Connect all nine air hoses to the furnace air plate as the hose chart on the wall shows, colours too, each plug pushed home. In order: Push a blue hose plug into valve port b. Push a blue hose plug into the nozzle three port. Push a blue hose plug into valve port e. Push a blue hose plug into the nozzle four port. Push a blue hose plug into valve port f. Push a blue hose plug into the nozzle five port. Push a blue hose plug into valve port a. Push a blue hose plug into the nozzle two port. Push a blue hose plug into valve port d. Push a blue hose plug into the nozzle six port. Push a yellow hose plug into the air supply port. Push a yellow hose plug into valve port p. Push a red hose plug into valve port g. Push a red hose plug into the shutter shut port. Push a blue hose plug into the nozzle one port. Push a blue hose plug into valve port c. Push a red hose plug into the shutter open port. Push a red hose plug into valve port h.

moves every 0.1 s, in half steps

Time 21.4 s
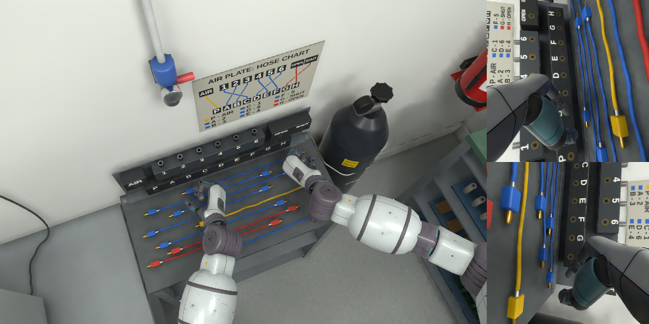C567 R556811390537558572412495548015t521533653i523583655m509554593e659755286 L467811354427558537458504409018t522469653i523415655m509445593e473783200

R487538532 L487538533
R493526519 L490526520502500501500
R496510509 L494510509
L499504502
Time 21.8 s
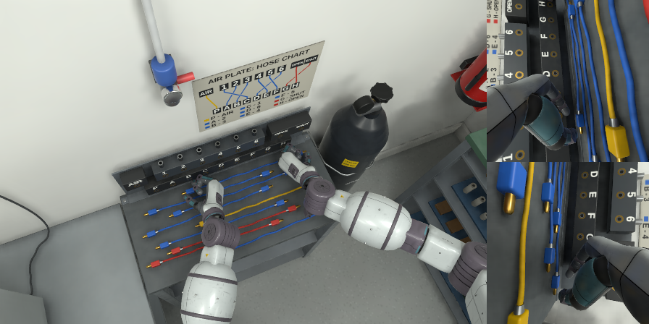C567 R554816395536557573412495548015t521533653i523583655m509554593e653757287 L465817360427557537458505409018t522469653i523415655m509445593e476783205

hold
hold
R497506501 L497510501
R495514502 L497518501500498500500
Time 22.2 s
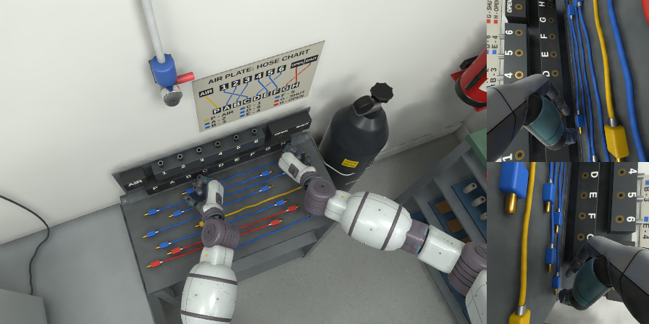C567 R554817395536557574412495547015t521533653i523583655m509554593e653757287 L465818360427557537458505409018t522469653i523415655m509445593e476783205

R497518503 L498520506
R499514504 L499516508
R499512502 L497510507
R498512499 L499512504
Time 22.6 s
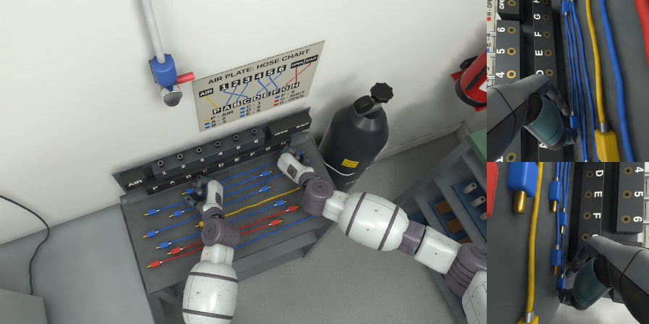C567 R554820396536557573412495547015t521533653i523583655m509554593e652758287 L464821361426557536459505409018t522469653i523415655m509445593e478783206

R499512497 L500510500
R501508498 L501508496
R504506491 L505506487
R507500483 L508504480
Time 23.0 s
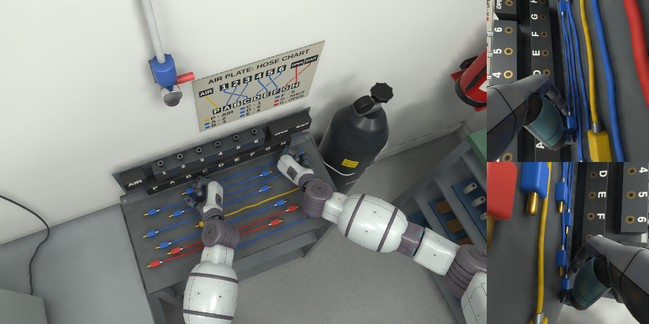C567 R554822395536557573412495547015t521533653i523583655m509554593e651759286 L465823360426557536459505409018t521468653i523415655m509445593e478784205

R509500478 L510502474
R508498480500502500500 L510500476500498500500
R503500486497508501500 L507500483499490497500t502501501
R500500496495516502500 L505500493498480495500e525504512
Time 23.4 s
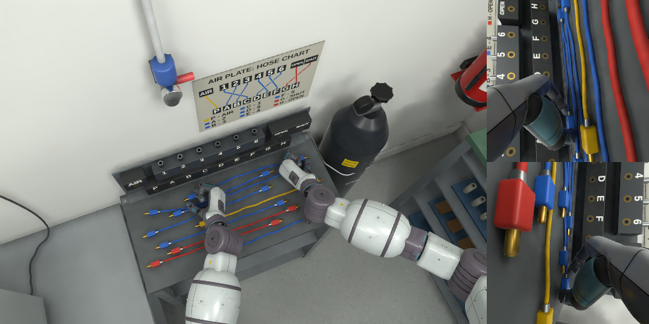C567 R555822391537558572413495549015t521533653i523583655m509554593e654760284 L467823355426558534461505408018t520468653i523415655m509445593e480786201

R497500503494522504500 L505500504499470493500e526496532
R493498506493528506500 L503500510499464491500t503501500e524490546
R493498506493530506500 L504500512499462491500e526488554
R491498505493528506500 L504500512497462490500e520484558
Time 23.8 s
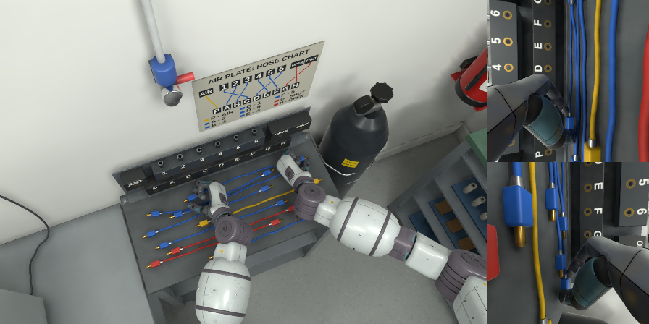C567 R555822391547563562424494565015t521533653i523583655m509554593e646763284 L467823356424563516484506401019t520470653i523415655m509445593e485784209

R493500506493526506500 L504500510497464490500t504499500e516482556
R493498506494524504500 L503498510499468493500e523484550
R497500503497516503500 L501500507500480496500
R497500501 Lt504499500
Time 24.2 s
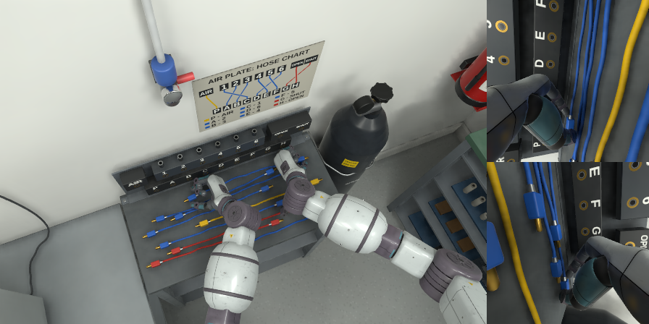C567 R554822392554567551435495576015t520533653i523583655m509554593e638765284 L467823357425567500505505400019t520470653i523415655m509445593e489781219

R500500500 Lt505499500
Rt502499500 Lt505499500
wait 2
R501500503
Rt502500500
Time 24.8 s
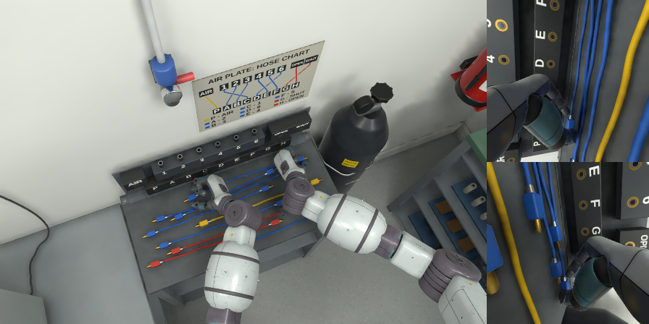C567 R554822392554567551436495576015t521533653i523583655m509554593e638765284 L467823357425567499505505400019t521469653i523415655m509445593e489781219

R501500503 Lt505499500
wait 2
L503502503
L505502504
hold
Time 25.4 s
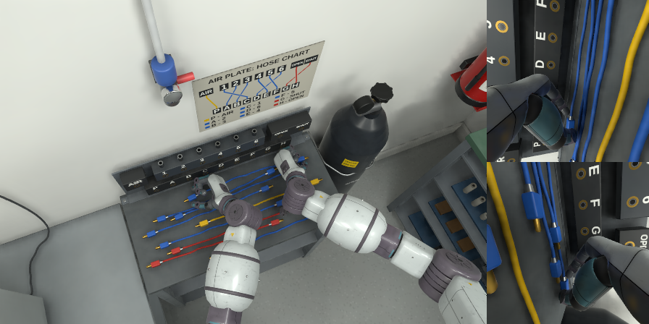C567 R554822392554567551436495576015t522533653i523583655m509554593e638765284 L468823357425567499505505400018t521469653i523415655m509445593e489781219

hold
hold
Rt500503500i500496500 Lt501497500i500503500
Rt500505500i501494500 Lt500495500i500505500
Li501505500
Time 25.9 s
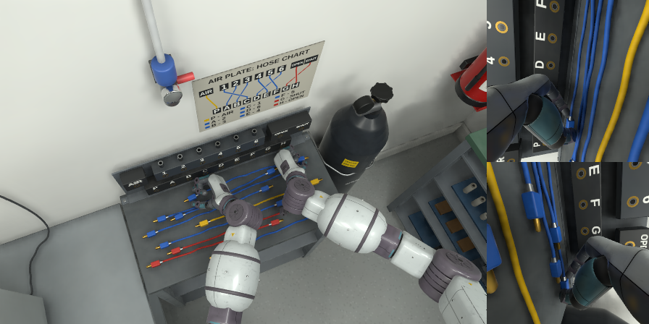C567 R554822392554567551436495576010t521536653i524579655m508554593e638765284 L468823357426567499506505400014t521467653i523419655m509445593e489781219

Rt500505500i501494500 Lt501495500i501505500
Rt500504500i500495500 Lt501496500i501505500
Rt500504500i500495500 Lt501496500i501505500
Rt501506498i501493498m500500499 Lt500496500i500505500
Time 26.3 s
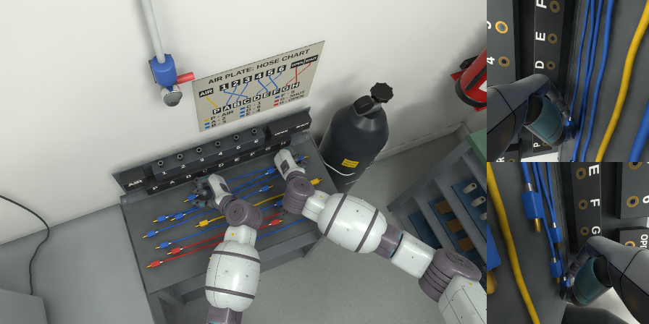C567 R554822392554567551436494576005t521539654i524574656m508554593e638765284 L468823357426567499506505400007t521462653i524424655m509445593e489781219

Rt502520493i503480492m500500496 Lt500496500i500505500
Rt504533487i506468485 Lt501495499i500505499
Rt505536485i507467484m500500496 Lt502484495i503516494m500500497
Rt506536485m500500496 Lt504472489i505527488m500501496
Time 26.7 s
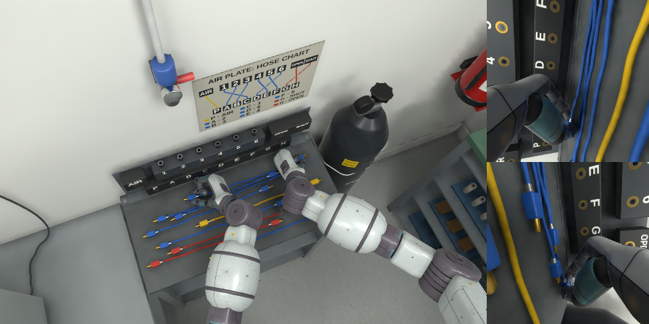C567 R554822392554567551436494576001t519541652i524571654m509555589e638765284 L468823357426567499505505400003t521460653i524428654m509445591e489781219

Ri506468484m500500496 Lt504468487i506530486
Rm500500496 Lt505467487i506530487m500500496
Rm500500496 Lt506467487i506530486m500500496
R500494500 L501494498t507466486m500500496
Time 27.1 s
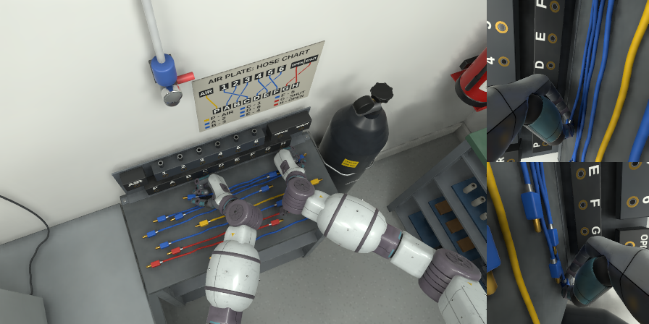C567 R554822392554567551436494576001t519542652i525571654m509555583e638765284 L468823357426567499506505400001t519459653i524430654m509446586e489781219

R501484498t508535485m500500496 L501484496t508465485i506530485m500500496
R503476497 L500476496i506531485m500500496
R504476495e512490507 L502474494t508464485i506532484m500500496e483494500
R502482494t509535485m500501498 L502482494m500500496e480494501
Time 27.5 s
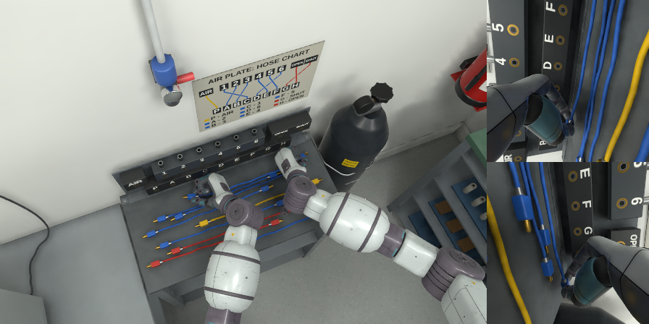C567 R555817391554567551436494576001t519542652i525571654m509555580e639764285 L468818356425567499505505400000t518458652i525430654m509446582e488781219

R501490498
L498500499t509464485m500499498
hold
hold
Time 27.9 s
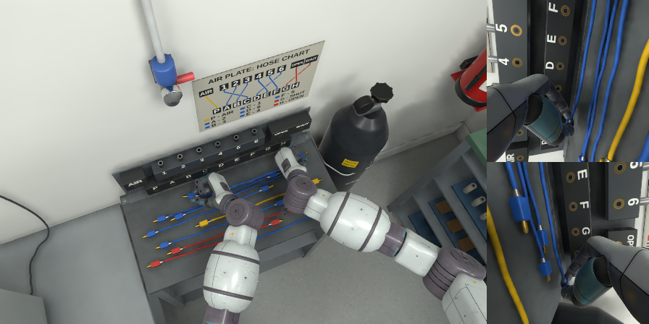C567 R554816391554567551436494576001t519542652i525571654m509556579e640763285 L468817356426567499506505400000t518458652i526430654m509445579e486780219

hold
R502492494 L502492494
R503478488498498499500 L504478489500504500500t511465485
R506458479498496499500t510536484 L511458478500508500500e455494482
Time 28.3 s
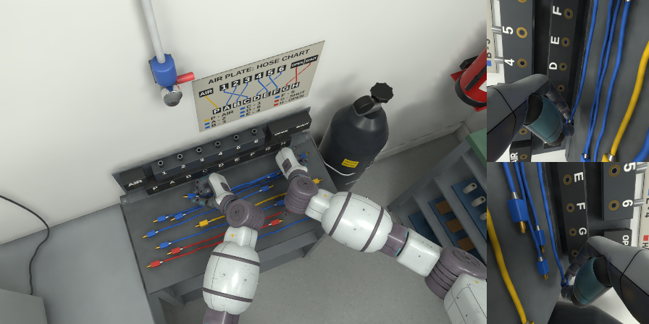C567 R555813389554567551435495576001t519542652i525571654m509556579e641763285 L469814355426567501504505400001t519458652i526430654m509445579e486781218

R508444469497494501500 L515444469499512502500e439492475
R504432458497490503500 L516434461501516503500e453500462
R496428451497488503500 L515432457500520500500e468510451
R486428449495486502500 L509428456501526503500
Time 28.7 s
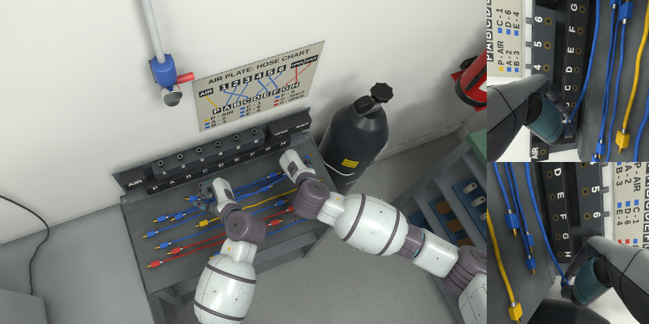C567 R555799381549569554429495571001t520542652i525571654m509556579e650760285 L472800347426566511491506401001t519458652i526430654m509445579e476781210

R475436449493482501500 L502434458501532503500
R465440452492480503500 L495442459501536503500t511464484i505531484
R457444451492480503500 L494446461501538503500
R455448452492480503500e505482515 L495454464501540503500
